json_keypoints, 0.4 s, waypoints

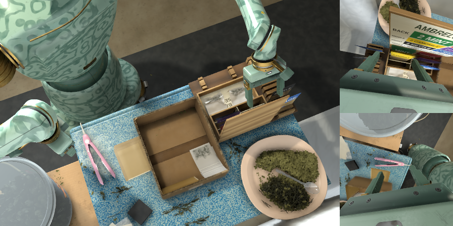R 394 -252 214, -6 0 -100, -100 -8 5, 72. L 702 263 147, 44 -20 -87, -41 -91 1, 88. Base. Camera 795 -219 1147, -25 23 -94, 72 69 -2
{"right": {"points": [400.2, -251.8, 333.5, 439.6, -248.1, 211.2, 347.5, -255.2, 216.2]}, "left": {"points": [649.3, 287.1, 252.2, 680.1, 213.3, 147.5, 724.5, 312.3, 147.0]}, "base": [0.0, 0.0, 0.000]}

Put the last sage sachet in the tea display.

{"right": {"points": [400.3, -251.9, 333.6, 439.5, -248.2, 211.1, 347.5, -255.3, 216.4]}, "left": {"points": [691.7, 360.2, 247.8, 726.3, 285.2, 145.3, 770.2, 384.4, 144.9]}}
